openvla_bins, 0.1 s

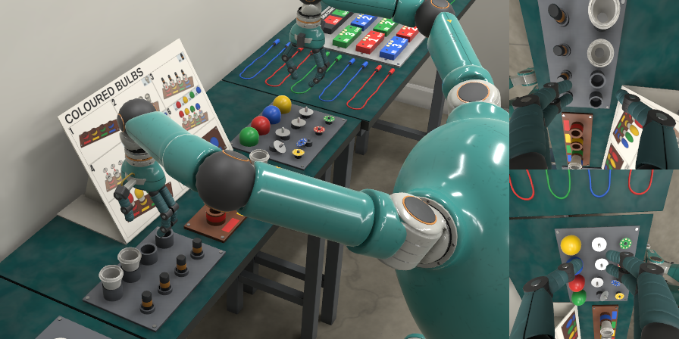R 125 -235 2143, -3 82 57, 89 29 -36, 34, tips 0 -26 145, 12 25 147, -12 25 147. L -211 100 1661, -1 82 57, -88 -27 38, 64, tips 0 41 146, 12 -40 147, -12 -40 147. Base. Camera 1143, 2 -82 -57

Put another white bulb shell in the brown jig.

128 128 128 128 128 128 70 128 128 128 128 128 128 128 128 128 120 137 121 128 128 128 130 128 128 128 128 128 128 128 128 128 128 128 128
